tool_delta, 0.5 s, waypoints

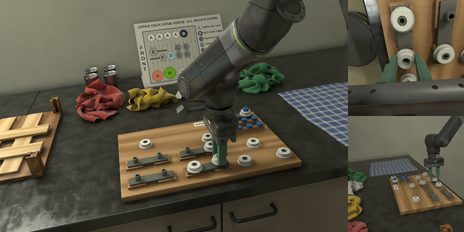R 82 458 613, 0 100 0, -20 0 98, 32. Base. Camera 1375, -4 48 88, 100 8 0

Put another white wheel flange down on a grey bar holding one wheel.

R500500509500500500514 B500500500
